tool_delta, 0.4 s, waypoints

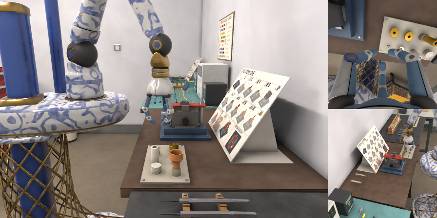R -13 230 786, -1 100 1, -35 0 -94, 32, tips 0 -24 147, 20 12 147, -21 12 146. Base. Camera 337, 0 24 97, 100 1 0

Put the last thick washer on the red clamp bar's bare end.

R513570544499501513501t500500500i501500500m500500500 B500500500
